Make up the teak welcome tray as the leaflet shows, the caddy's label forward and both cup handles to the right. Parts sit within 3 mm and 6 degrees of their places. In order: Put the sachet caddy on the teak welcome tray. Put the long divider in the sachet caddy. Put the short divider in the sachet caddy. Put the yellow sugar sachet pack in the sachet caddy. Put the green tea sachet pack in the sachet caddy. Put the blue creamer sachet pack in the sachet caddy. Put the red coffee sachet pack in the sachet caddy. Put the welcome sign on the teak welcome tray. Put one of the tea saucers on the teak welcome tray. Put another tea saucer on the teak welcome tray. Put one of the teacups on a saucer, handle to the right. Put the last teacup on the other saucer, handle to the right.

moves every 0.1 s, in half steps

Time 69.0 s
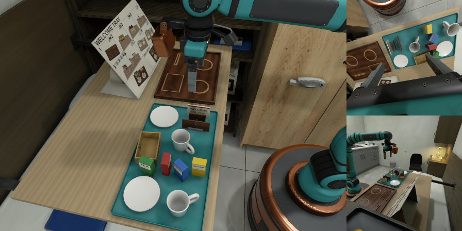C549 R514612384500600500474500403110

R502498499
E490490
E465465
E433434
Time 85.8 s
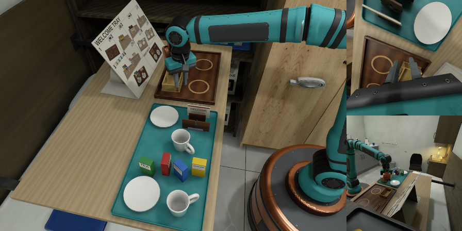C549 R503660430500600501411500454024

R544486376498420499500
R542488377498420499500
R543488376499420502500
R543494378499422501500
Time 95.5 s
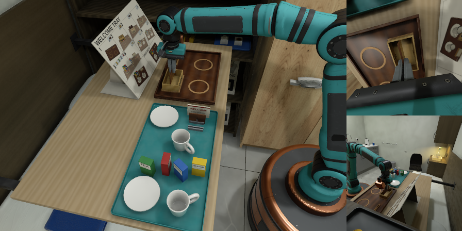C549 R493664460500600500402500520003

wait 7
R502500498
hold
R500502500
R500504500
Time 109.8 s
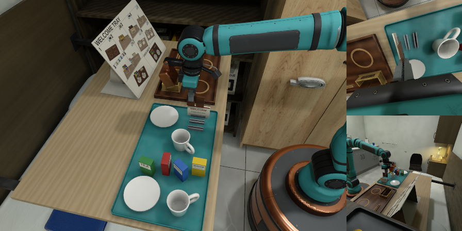C549 R511654408500600500479500402003

R452444625
R448466636
R445484641
R445498643502498500500
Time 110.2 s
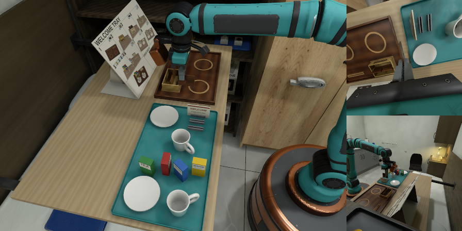C549 R504647426500600499479499402003

R445508643
R446518639
R451530627
R459542607
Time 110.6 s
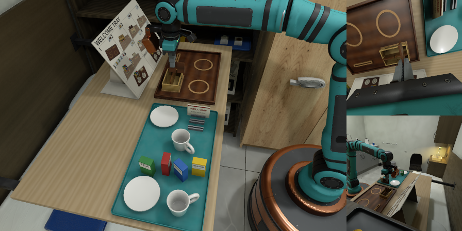C549 R493649452501600500480500402003

R472548573
R486544540
R495530515
hold
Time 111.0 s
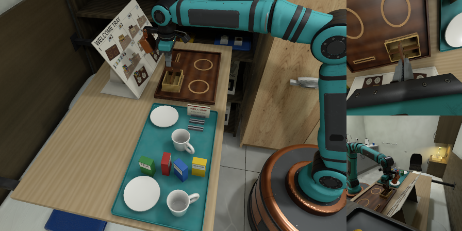C549 R490657461500600500479500402003

hold
hold
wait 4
R501496496
hold
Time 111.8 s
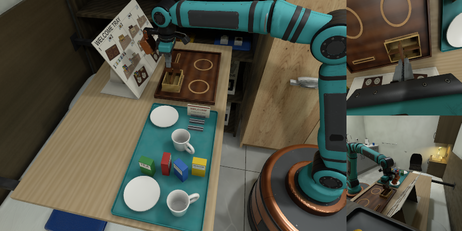C549 R490657462500600500479500402003

hold
hold
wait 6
R502504498
R500510498
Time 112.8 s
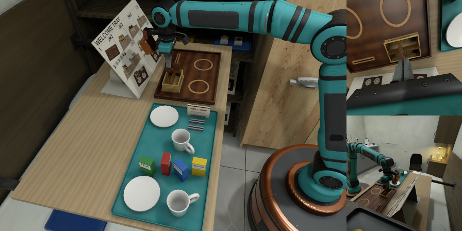C549 R489658461500600500479500402003

R500516498
R500514498
R502510498
hold
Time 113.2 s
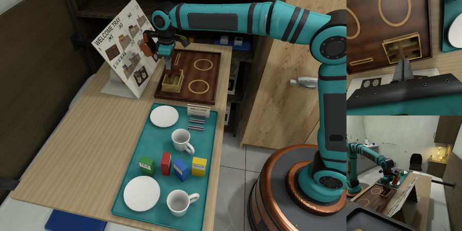C549 R489660461500600500480500402003

hold
hold
R502504500501500506500
R502512500502500512500
R504514499502500512500
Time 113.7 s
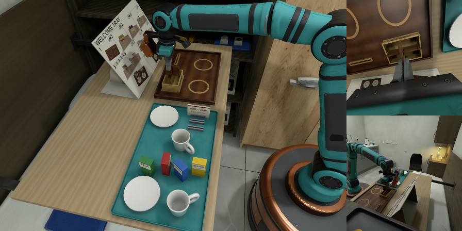C549 R489661461498600501479500402003

R504512497
R504506497
R504504497
R502504498499500496500
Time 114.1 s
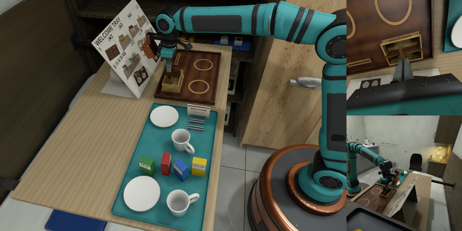C549 R490663461495600501479500402003

R500504498498500490500
R498506498498500490500
R498508498498500492500
hold
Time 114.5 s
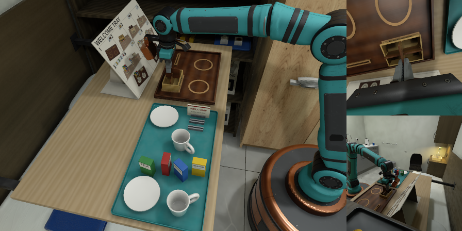C549 R489665461499600500480500402003

R502502500
hold
hold
hold
R502500498
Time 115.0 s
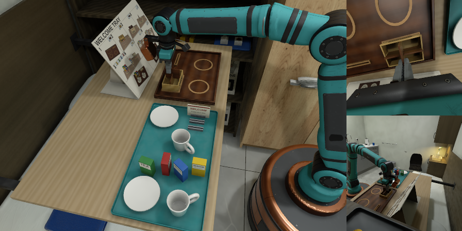C549 R489665461500600500479500402003

hold
R502504498
R502506498
hold
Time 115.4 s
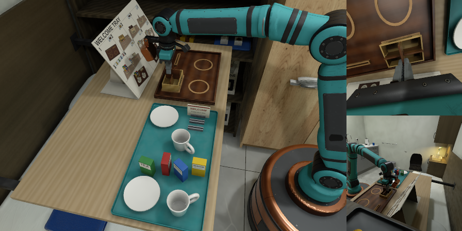C549 R489666461500600500479500402003

hold
hold
hold
R502512498
R502526498
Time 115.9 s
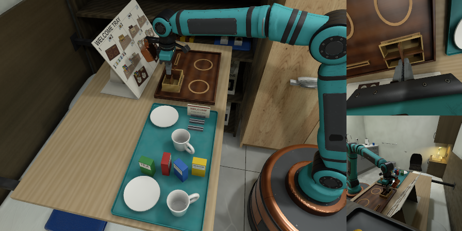C549 R489667461500600500479500402003

R500534498
R502530498
R502518498
hold
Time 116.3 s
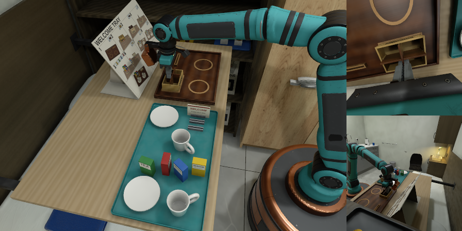C549 R489673461500600500479500402003

hold
hold
R502500500500500500512
hold
hold
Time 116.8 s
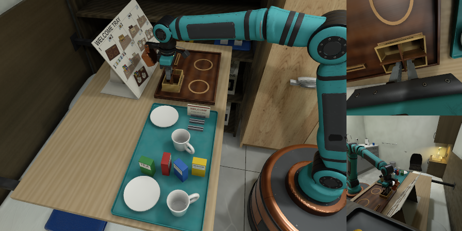C549 R489673461500600500480500402015

R502496498
hold
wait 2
R502480498
R502462498
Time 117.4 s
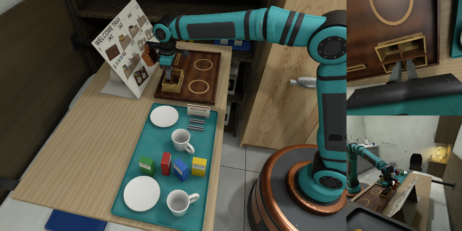C549 R489672461500600500479500402015

R504438489
R506426472
R517430433
R525444393500500500524
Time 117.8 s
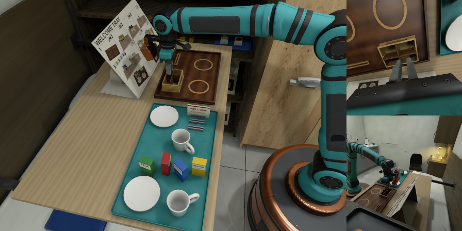C549 R490663457500600500480500402015

R533460362
R535472346
R538480341
R538484339
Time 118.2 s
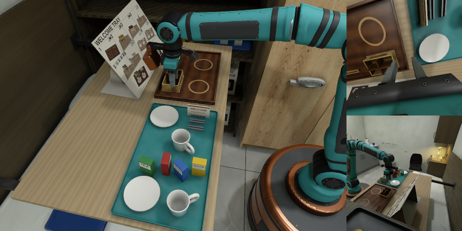C549 R496657431500600500480500402039

R538484341
R538486341
R538486341498502500500
R540486338
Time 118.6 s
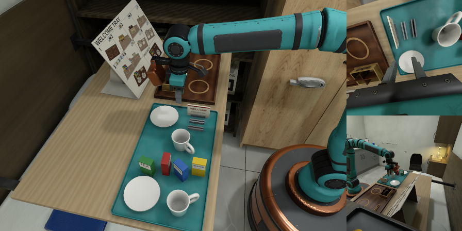C549 R502655405500600500479500402039

R540484338
R539484338
R539484340
R539486340
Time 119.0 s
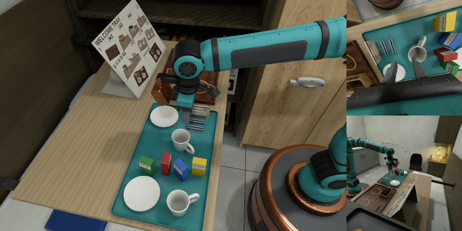C549 R508653379500600500479500402039

R539486340
R537490342
R535502351500502500500
R532516366
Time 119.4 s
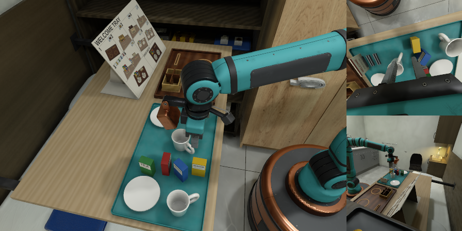C549 R513652357500600501478501402039

R524530405
R514538446
R505534478
hold
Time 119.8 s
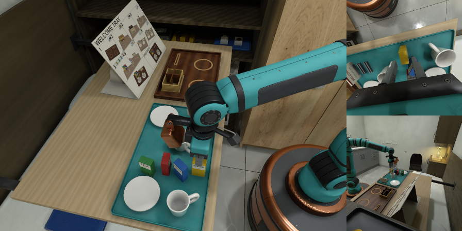C549 R516658344500600501478501402039

R502508500498500500500
hold
hold
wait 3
R503498503
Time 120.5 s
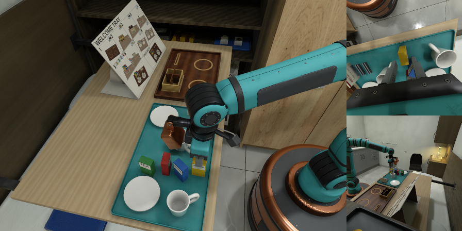C549 R516659344500600500478500402039

hold
hold
hold
hold
R503508503
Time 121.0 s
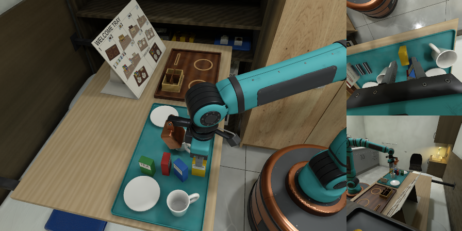C549 R516659345500600500478500402039

R501520506
R501534506
R501538504
R502534502
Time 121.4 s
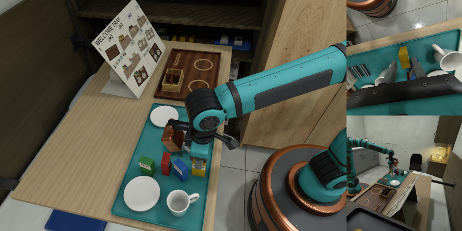C549 R516664345500600500478500402039

R502524502
R502512502
hold
R502500502
